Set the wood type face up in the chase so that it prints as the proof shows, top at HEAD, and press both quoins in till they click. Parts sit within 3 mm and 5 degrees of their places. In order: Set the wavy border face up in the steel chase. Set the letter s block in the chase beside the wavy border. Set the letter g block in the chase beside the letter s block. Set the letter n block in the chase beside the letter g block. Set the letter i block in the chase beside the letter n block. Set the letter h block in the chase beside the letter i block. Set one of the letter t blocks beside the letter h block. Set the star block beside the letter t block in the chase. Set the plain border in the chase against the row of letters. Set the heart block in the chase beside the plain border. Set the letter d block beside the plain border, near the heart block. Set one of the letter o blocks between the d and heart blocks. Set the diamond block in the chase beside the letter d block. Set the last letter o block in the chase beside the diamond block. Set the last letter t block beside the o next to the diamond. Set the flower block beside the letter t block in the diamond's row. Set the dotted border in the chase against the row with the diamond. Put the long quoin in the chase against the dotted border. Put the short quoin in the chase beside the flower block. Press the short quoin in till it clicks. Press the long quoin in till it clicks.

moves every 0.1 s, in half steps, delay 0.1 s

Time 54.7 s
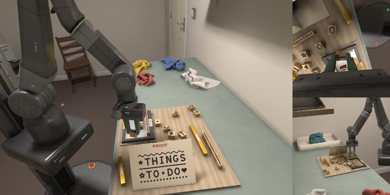C532 R478611368500600500402500519028e433473382

R516512553502466500500
R510516533502478500500
R504516516500490500500
R501508506
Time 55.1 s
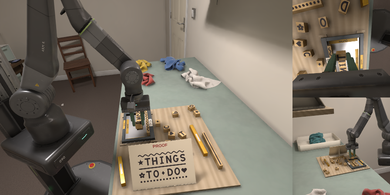C532 R482613380500600500400500494028e436475388

R498502500502500500500
hold
hold
R498512500
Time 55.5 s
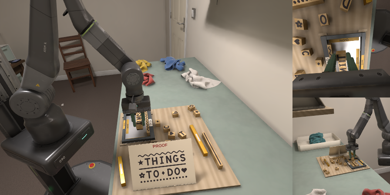C532 R482615381500600500400500493028e437475388

R498524500
R498528500
R498524502
R498516502
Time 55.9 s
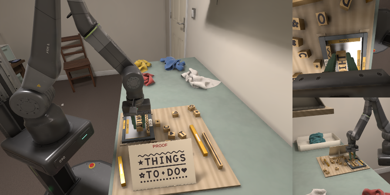C532 R482618381500600500400500493028e441478389

R498508500500500500504
hold
R500500500
hold
